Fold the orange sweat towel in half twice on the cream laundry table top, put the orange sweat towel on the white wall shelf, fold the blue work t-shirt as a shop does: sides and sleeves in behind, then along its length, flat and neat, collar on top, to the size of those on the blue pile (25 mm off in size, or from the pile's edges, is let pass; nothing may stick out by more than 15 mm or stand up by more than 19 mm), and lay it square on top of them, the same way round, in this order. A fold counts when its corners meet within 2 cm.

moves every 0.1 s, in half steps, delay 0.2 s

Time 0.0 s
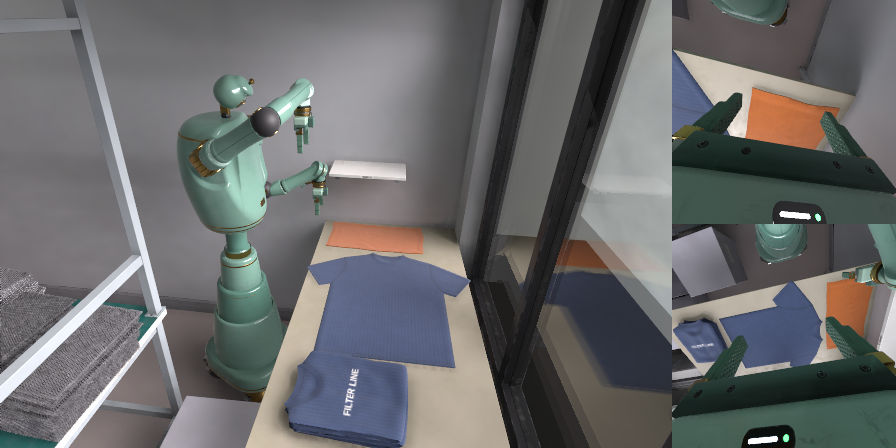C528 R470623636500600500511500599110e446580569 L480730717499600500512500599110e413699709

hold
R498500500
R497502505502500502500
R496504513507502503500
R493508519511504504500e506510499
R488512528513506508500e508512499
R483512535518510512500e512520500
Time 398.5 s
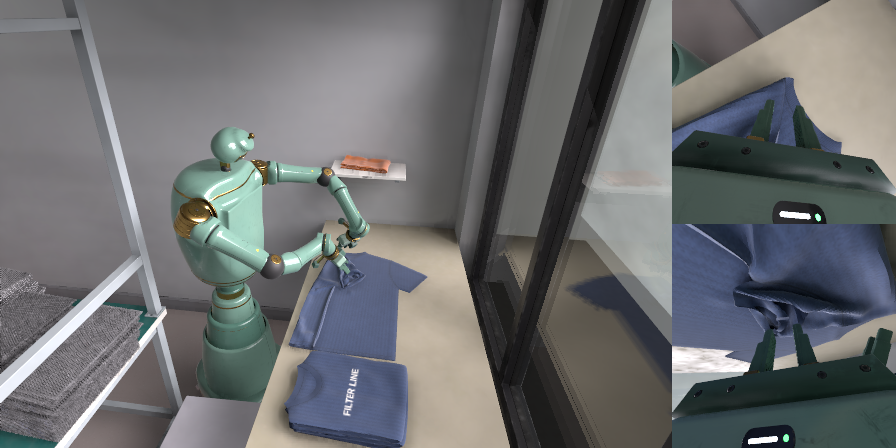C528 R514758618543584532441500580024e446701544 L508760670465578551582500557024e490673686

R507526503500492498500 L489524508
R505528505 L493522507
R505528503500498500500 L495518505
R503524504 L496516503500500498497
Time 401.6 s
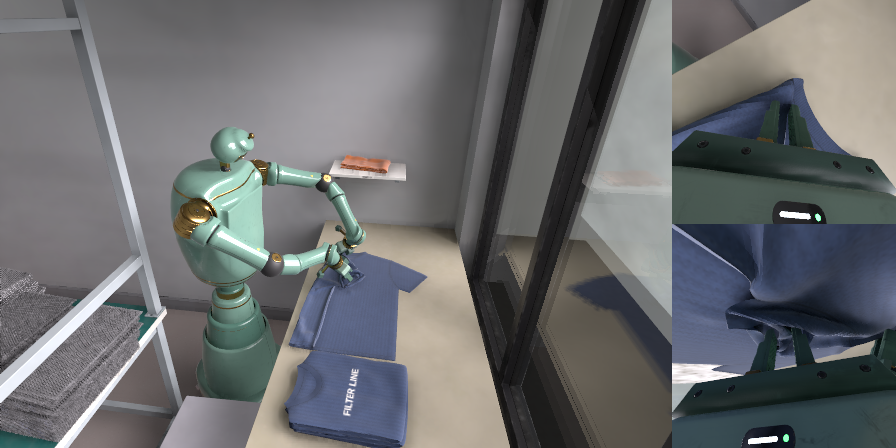C528 R517769620541584535435500576022e444704551 L505770673465578551583500556011e488679686

L505504503
L503502504500500500497
L503502506
L503502506
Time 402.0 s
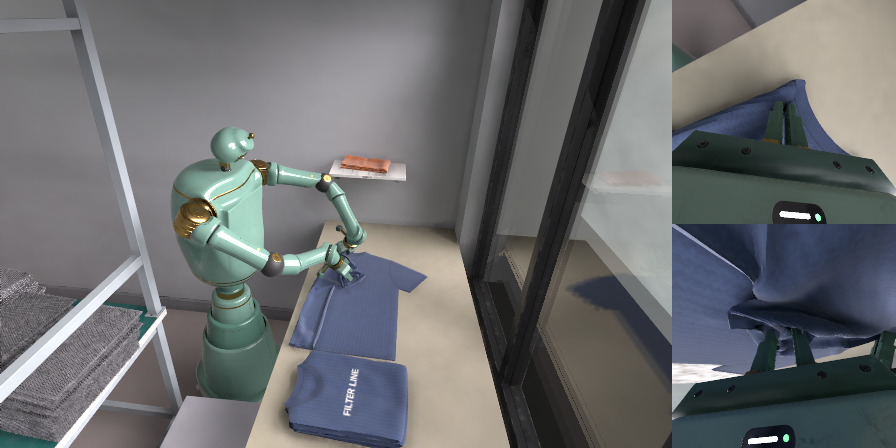C528 R517769620541584535435500576022e445704551 L506770673465578551583500556002e488679686

L503502506
hold
L503502504
hold
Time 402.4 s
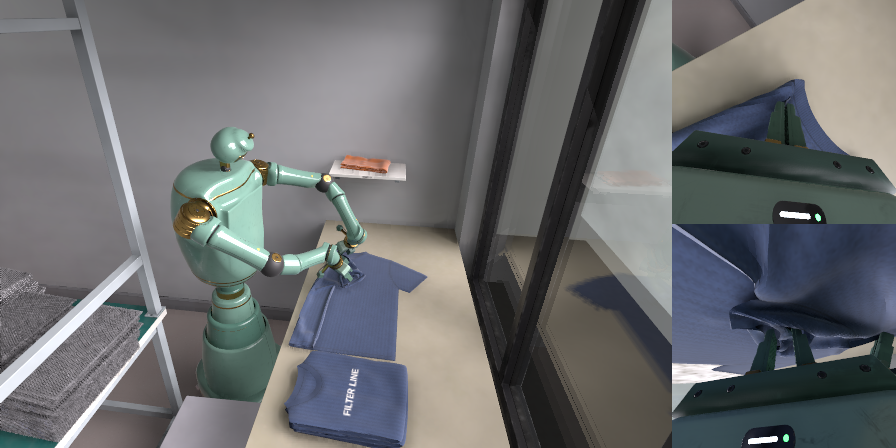C528 R517769620541584535435500576022e444704551 L507770673465578551583501556002e488679686

hold
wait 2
R500500500500500500494
hold
R500502500
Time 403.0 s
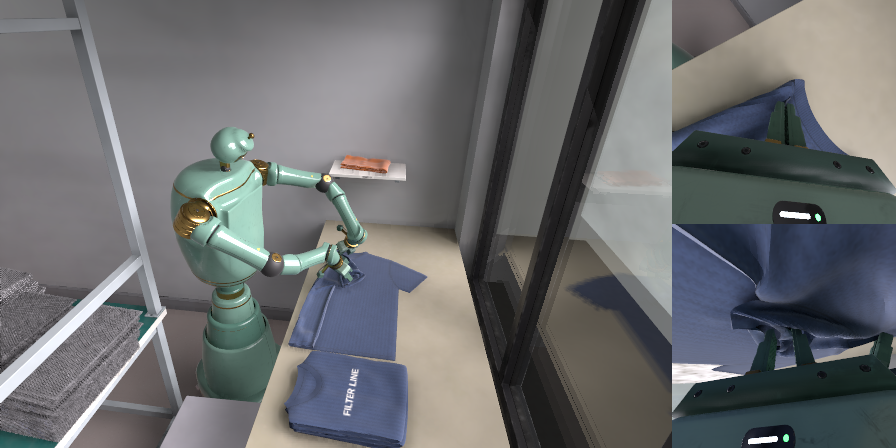C528 R517769620541584535435500576022e444704551 L507770674465578551583501556002e488679686

hold
R500500500500500500494
R500500500
R500502500500500500497
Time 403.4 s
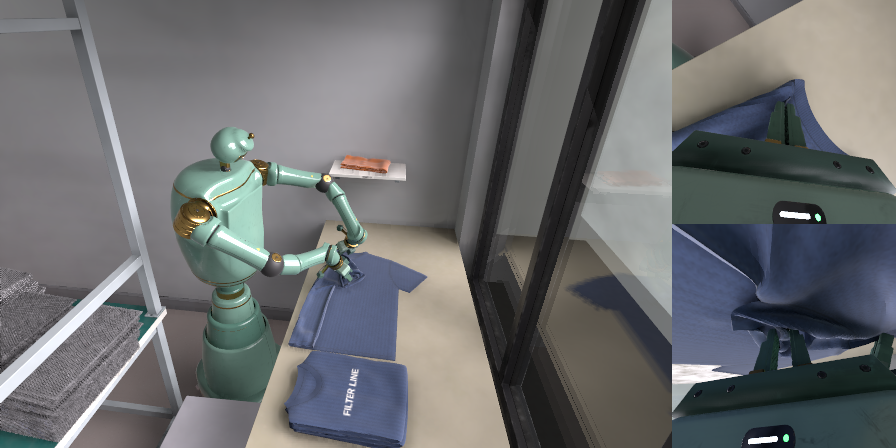C528 R517769619541584535435500576010e444704551 L507770674465578551583501556002e488679686

hold
hold
hold
R500500502500500500495
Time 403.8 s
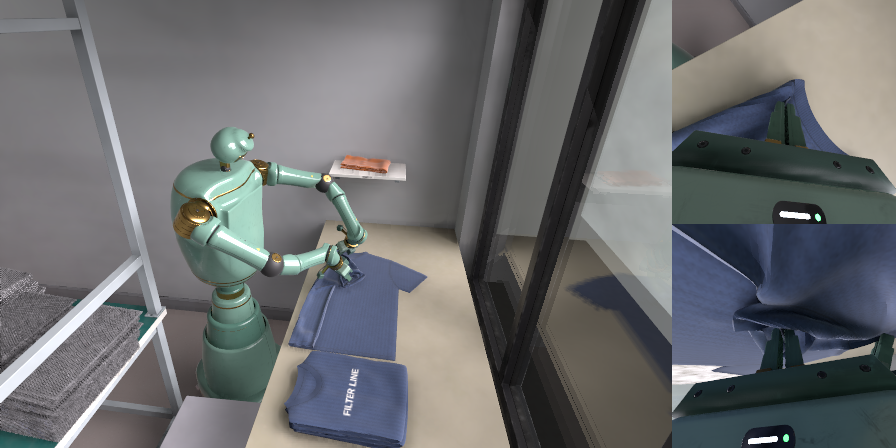C528 R517770619541584535435500576005e444704551 L507770674465578551583501556002e488679686

R500502502
hold
hold
hold
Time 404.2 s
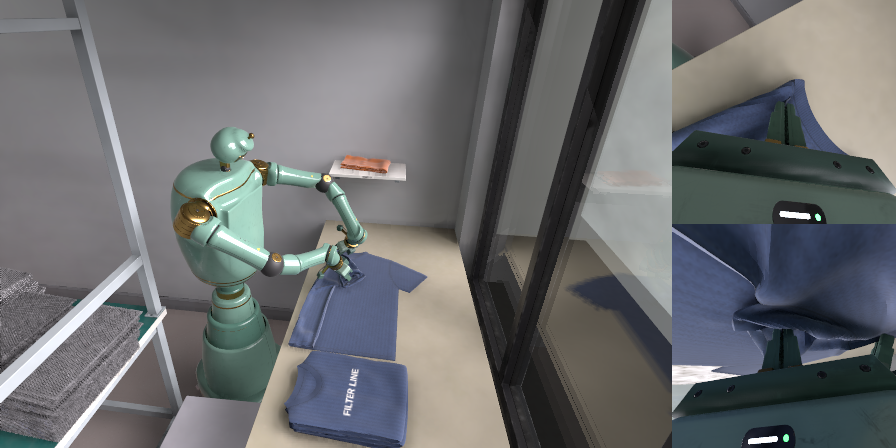C528 R517770620541584535435500576002e444704552 L507770674465578551583500556002e488679686

hold
hold
R500502500
hold
hold
R500500500
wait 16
R500498500 L498500502
L499496504
R500494500 L497488505502498500500
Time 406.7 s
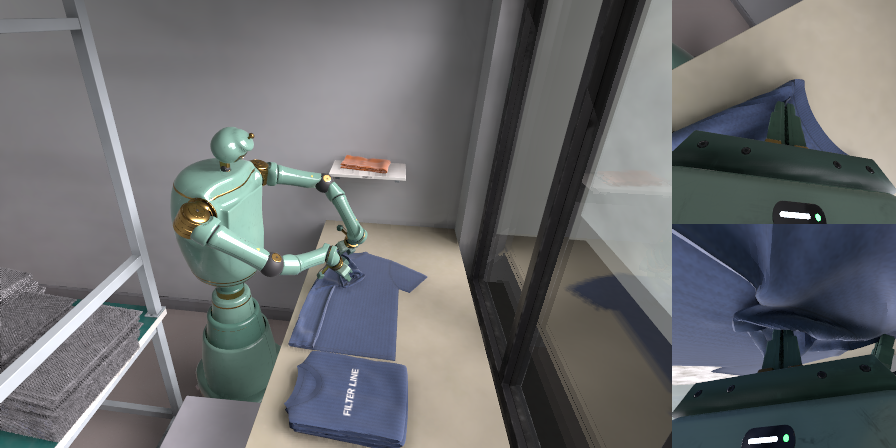C528 R517770620541584535435500576002e444704551 L507770674465579551583500556002e488679686

R500492502 L497482505502496500500
R502492502 L495480505502496502500
R502492502 L491482505504498501500
R502490502502502500500 L489484506504498501500
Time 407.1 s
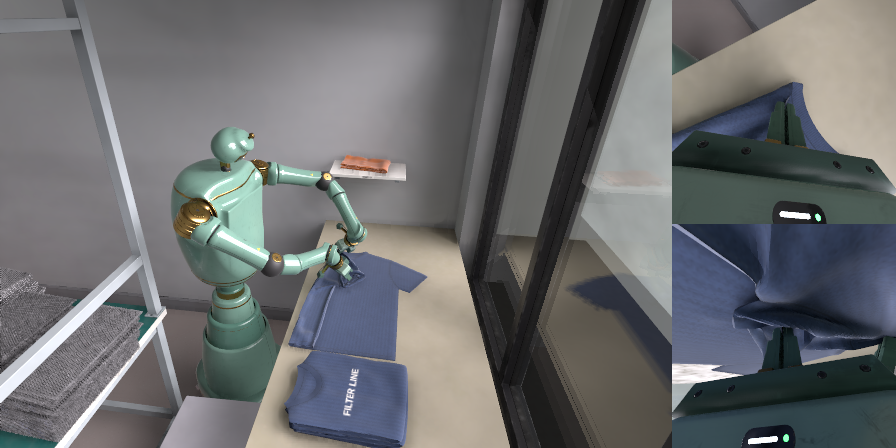C528 R517769620541584535435500576002e445704551 L506766675464578551581500558002e488677687

R502492502506502501500 L485484506505498503500
R504492501506502501500 L481486507505498503500e496500515
R504494501506502501500 L481488507505498503500e494504517
R505494503506504501500 L479490507
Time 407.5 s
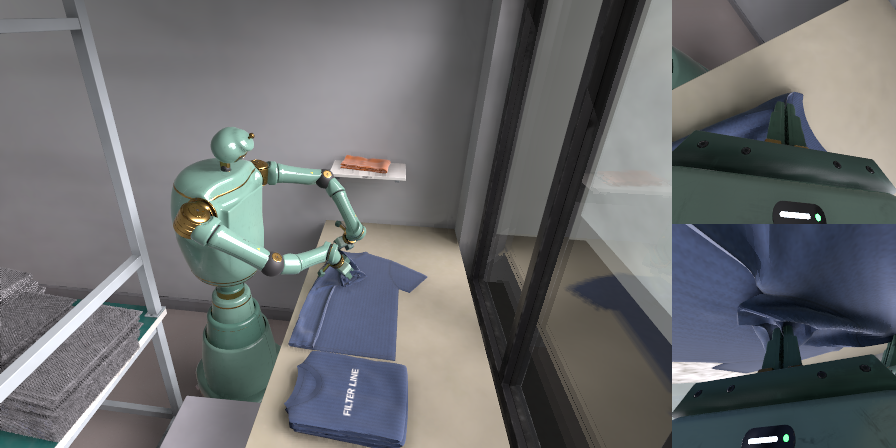C528 R518767620541583537436497577002e445704551 L503764676462576553581499559002e488675690

R504496501506504501500 L477492507503498504500
R505496503506504501500 L477496505505498503500
R506498501506502501500 L479498507
R507498503506502501500 L479502507502498502500
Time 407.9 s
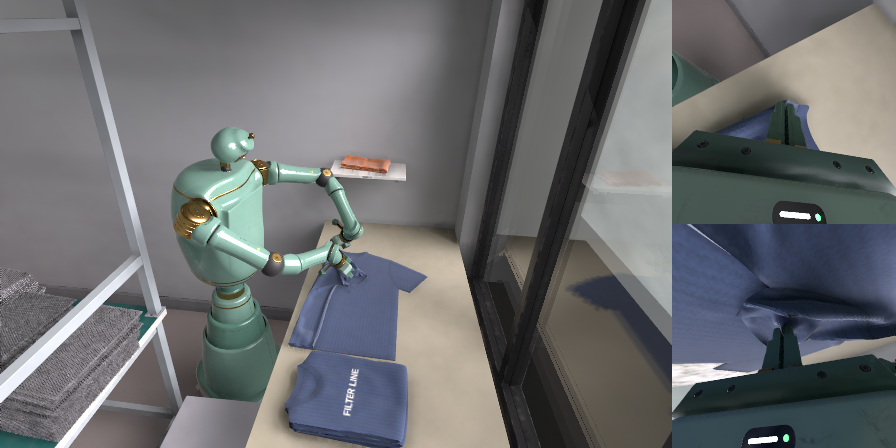C528 R519766620541582540438493578002e445704551 L499762677460574555580499560002e488675692

R506498501506504501500 L479504507502498502500
R507498503506504501500 L477508505502498502500
R506500501506504501500 L479508505502498502500
R506500501506504501500 L479508505
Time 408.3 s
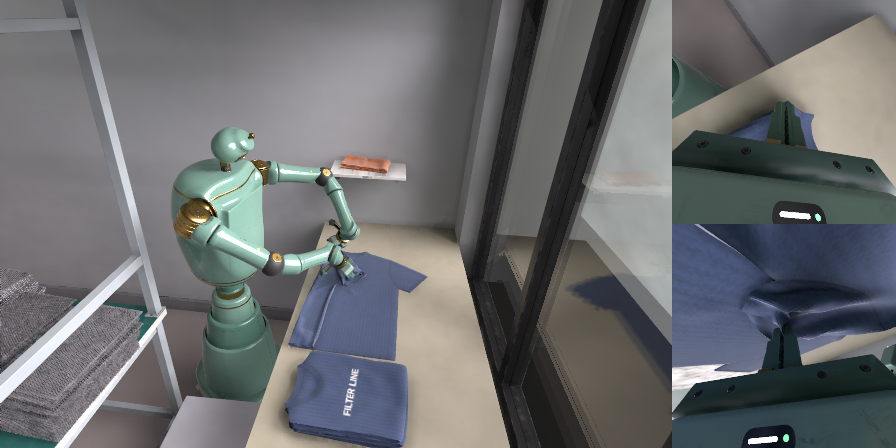C528 R521766621541580543440489579002e445704552 L494763679458572555579499561002e487675694

R506500501506504499500 L480510505502500502500
R506500501506504499500 L480510505502500502500
R506500501504504501500 L480510505502500502500
R506500501504504501500 L482510505502500502500
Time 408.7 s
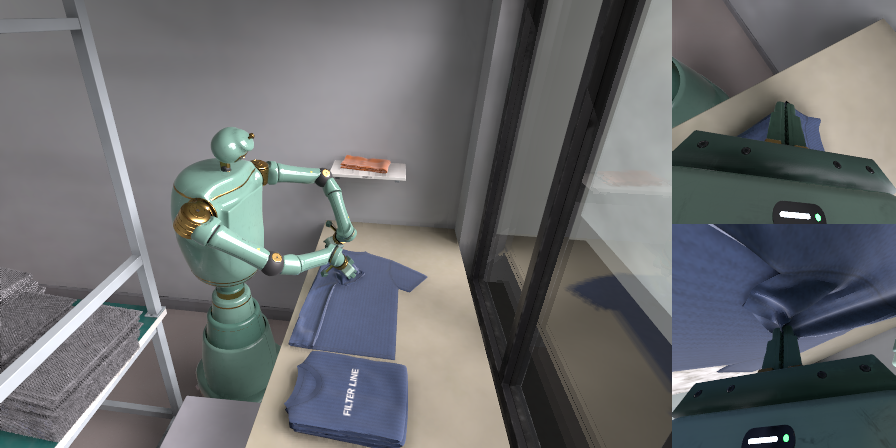C528 R522766621542579545442485580002e444704553 L490765680457571556579499561002e487676695

R506502501 L486510504
R504502501502502500500 L490508501
L492506501
hold
